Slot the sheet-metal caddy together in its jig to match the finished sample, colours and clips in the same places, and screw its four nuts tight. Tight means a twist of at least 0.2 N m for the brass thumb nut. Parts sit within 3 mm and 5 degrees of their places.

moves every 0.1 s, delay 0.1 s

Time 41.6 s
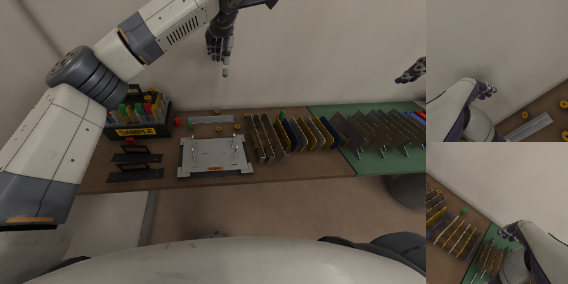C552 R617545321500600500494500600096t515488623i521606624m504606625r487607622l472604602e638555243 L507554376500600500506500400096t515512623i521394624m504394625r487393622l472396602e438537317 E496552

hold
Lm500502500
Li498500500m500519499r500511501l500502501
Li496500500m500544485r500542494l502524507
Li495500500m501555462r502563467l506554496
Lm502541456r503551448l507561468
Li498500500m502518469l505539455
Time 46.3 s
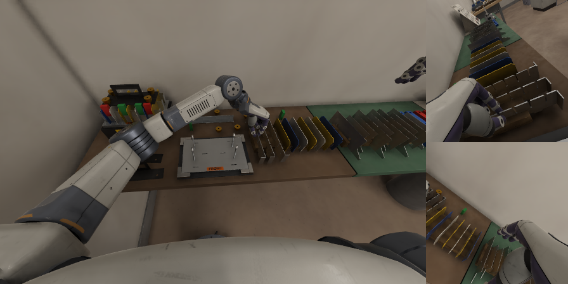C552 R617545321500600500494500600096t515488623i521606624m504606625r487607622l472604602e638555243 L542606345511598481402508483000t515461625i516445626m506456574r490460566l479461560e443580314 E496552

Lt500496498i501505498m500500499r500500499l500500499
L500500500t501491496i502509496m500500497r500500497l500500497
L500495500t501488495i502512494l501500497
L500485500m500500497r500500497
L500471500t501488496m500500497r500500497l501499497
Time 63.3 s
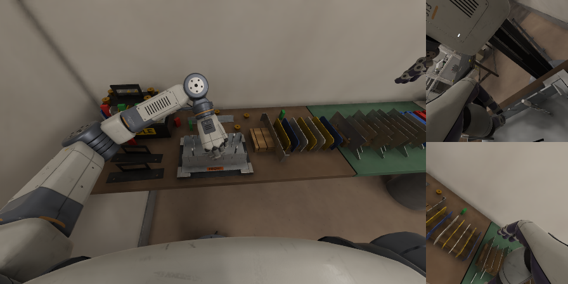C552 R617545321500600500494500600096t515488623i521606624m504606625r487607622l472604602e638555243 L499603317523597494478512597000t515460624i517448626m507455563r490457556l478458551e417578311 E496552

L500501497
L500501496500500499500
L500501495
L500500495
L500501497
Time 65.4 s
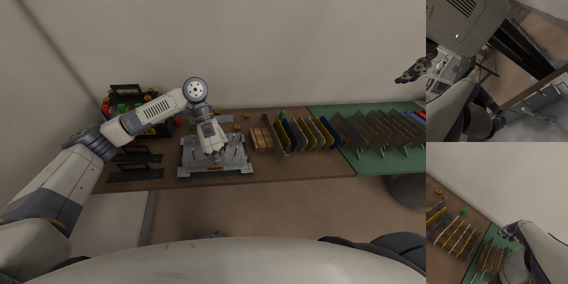C552 R617545321500600500494500600096t515488623i521606624m504606625r487607622l472604602e638555243 L499604314524597494478512597000t514463624i516447626m507455563r490457556l478458551e415579310 E496552

L500501500t500504500i499490499m500502507l501503504
Li500497499m500500505r500501507l500501504
L500497500t500498500i500502500m500500502r500501505l500501503
L500489500m500500502r500500504
L503479501500498500500m500500502r500500502l500500502
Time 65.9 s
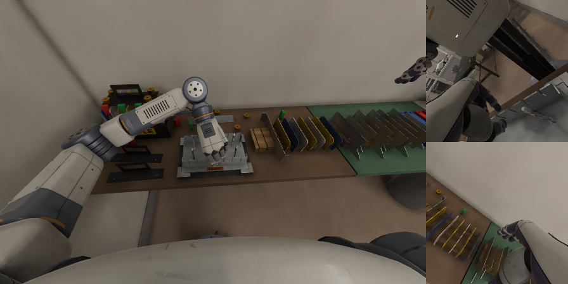C552 R617545321500600500494500600096t515488623i521606624m504606625r487607622l472604602e639555243 L499603314524597494478512597006t515468624i516438625m507456570r490460563l478461556e416579310 E496552

L510470505500493501500m500500502r500500502
L520467510500486502500m500500502l501500502
L532475516499478503500m500500502l501500502
L540487520499473504500m500500502e519484509
L543495522498471504500l500500501e520485508
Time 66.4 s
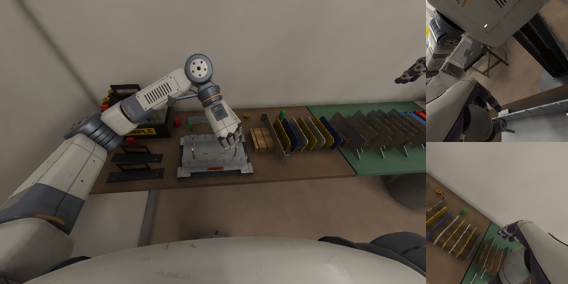C552 R617545321500600500494500600096t515488623i521606624m504606625r487607622l472604602e639555243 L509590319521598498455511588004t515467624i516439626m507457573r490460566l479461559e420572314 E496552

L543498523498470503500e520490506
L544499523498469503500e521491505
L544500523498470503500
L544500523498470503500
L544501523497469502500
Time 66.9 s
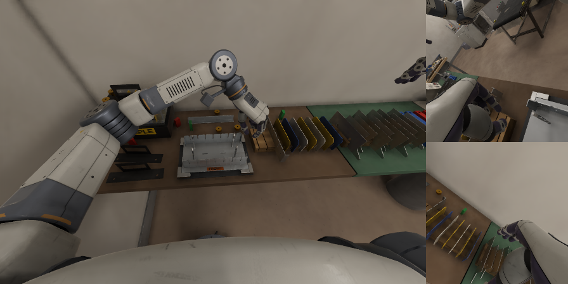C552 R617545321500600500494501600096t515488623i521606624m504606625r487607622l472604602e639555243 L532589331513599503415510552004t515467624i516439626m507457574r490460566l479461560e433565317 E496552

L544502523497469502500e528483503
L543504523497470501500e528471503
L542507523497470501500e528466501
L535513520498473500500e526478500
L523519513498478500500
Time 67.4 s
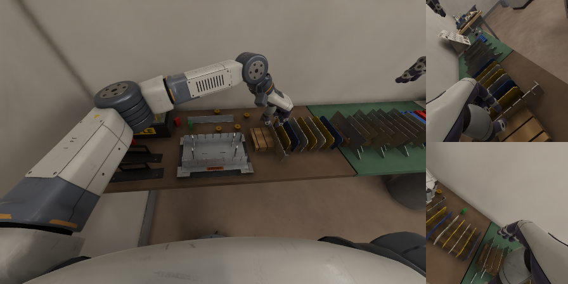C552 R617545321500600499494501600096t515488623i521606624m504606625r487607622l472604602e638554243 L554590343508600502400508501004t515467624i516439626m507457574r490460566l479461560e448553318 E496552

L510520506499484499500
L502513502
L500504501500497500500
hold
hold
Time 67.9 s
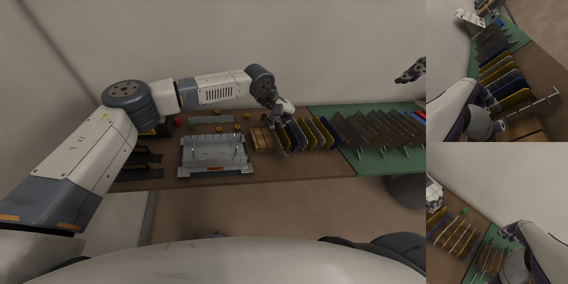C552 R617545321500600500494501600096t515488623i521606624m504606625r487607622l472604602e639555243 L558597345508600501402508481004t515467624i516439626m507457574r490460566l479461560e452553318 E496552

L500508500
L500514501
L500518501
L501516500
L501510500
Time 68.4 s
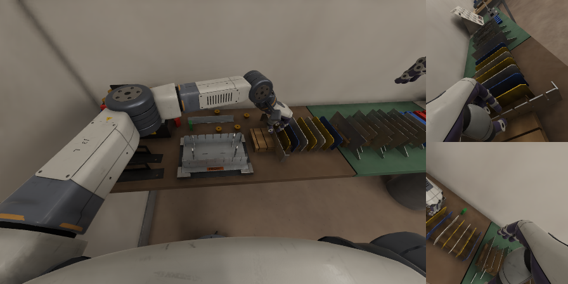C552 R617545321500600500494501600096t515488623i521606624m504606625r487607622l472604602e639555243 L558603346507600501402507481004t515467624i516439626m507457574r490460566l479461560e453555318 E496552

Lt500496500i500505500
L500500500501500500500
Lt500496500i501506500
Lt500496500i501506500
Lt500496500i501505500
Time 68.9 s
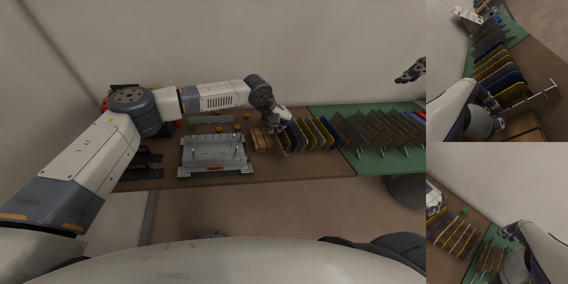C552 R617545321500600500494500600096t515488623i521606624m504606625r487607622l472604602e638555243 L559604346508600502402508481000t515463624i516444626m507457574r490460566l479461560e453556318 E496552

Lt500496500i501504499
Lt500499500i500503499
Lt501495498i501508498m500500499r500500499l500500499
L500499500t501490496i502512496m500500497r500500497l500500497
L500492500t501487495i502514495l501500497
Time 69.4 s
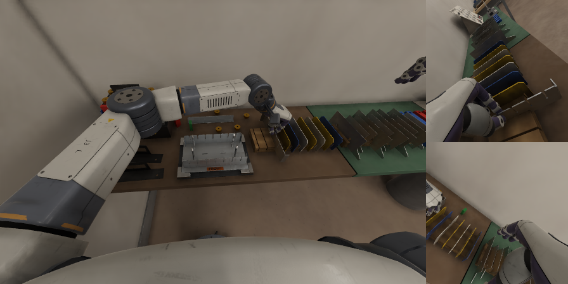C552 R617545321500600500494500600096t515488623i521606624m504606625r487607622l472604602e638555243 L559604346508600502402508481000t515461624i517448626m507457573r490460565l479461559e453556318 E496552

L500481500m500500497r500500497e498488500
Re501499499 L500466500i502513495m500500497r500500497l501499498e499480500
L499455499m500500497l501500498e500475500
L493451497500496500500m500500497r500500497l500500498e493471500
L486454495500490500500m500500497r500500497l500500498e483466499
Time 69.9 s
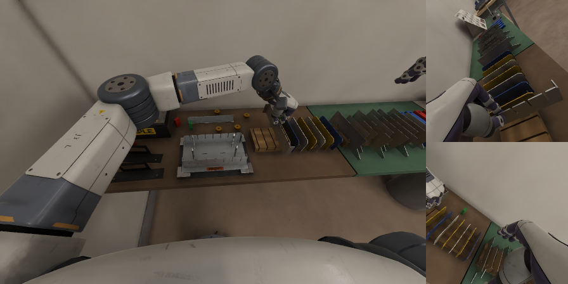C552 R617545321500600499494501600096t515488623i521606624m504606625r487607622l472604602e638554243 L558589345508600502402508481000t515461624i517449626m507457568r490460561l479460555e453549318 E496552

L474472492500481500500
L465487489500474500500t502487495m500500497r500499498l500499498
L461496488499471500500
L461499488499471500500
L462500488499471500500m500499498r499499499l500499499
